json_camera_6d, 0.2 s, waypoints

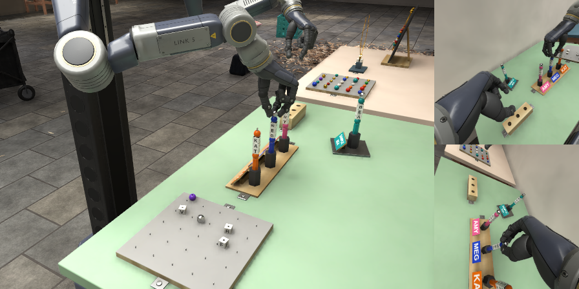R 135 -81 882, 0 89 46, 91 -19 38, 6, tips 13 36 124, 24 54 125, 6 61 126, -10 40 64, -21 39 57. L 241 -277 1132, -21 97 11, -63 -22 74, 18, tips 15 -23 124, 15 -71 126, 6 -43 74, -10 -40 66, -21 -39 59. Base. Camera 487, 0 -88 -47
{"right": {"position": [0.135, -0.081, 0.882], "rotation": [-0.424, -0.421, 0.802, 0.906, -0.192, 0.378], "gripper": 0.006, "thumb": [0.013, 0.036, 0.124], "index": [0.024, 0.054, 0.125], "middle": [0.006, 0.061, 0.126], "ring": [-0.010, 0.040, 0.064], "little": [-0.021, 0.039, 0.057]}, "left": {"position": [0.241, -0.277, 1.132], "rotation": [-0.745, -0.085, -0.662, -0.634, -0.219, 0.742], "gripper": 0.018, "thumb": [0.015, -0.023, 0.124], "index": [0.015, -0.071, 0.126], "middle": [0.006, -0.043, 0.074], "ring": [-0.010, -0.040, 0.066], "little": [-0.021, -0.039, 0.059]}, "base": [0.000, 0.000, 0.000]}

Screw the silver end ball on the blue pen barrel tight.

{"right": {"position": [0.136, -0.081, 0.882], "rotation": [-0.001, -0.464, 0.886, 1.000, 0.006, 0.004], "gripper": 0.000, "thumb": [0.016, 0.040, 0.123], "index": [0.023, 0.053, 0.125], "middle": [0.006, 0.055, 0.123], "ring": [-0.010, 0.040, 0.061], "little": [-0.020, 0.039, 0.054]}, "left": {"position": [0.241, -0.277, 1.132], "rotation": [-0.745, -0.085, -0.662, -0.634, -0.219, 0.741], "gripper": 0.018, "thumb": [0.015, -0.023, 0.124], "index": [0.015, -0.070, 0.125], "middle": [0.006, -0.043, 0.074], "ring": [-0.010, -0.040, 0.066], "little": [-0.021, -0.039, 0.060]}, "base": [0.000, 0.000, 0.000]}
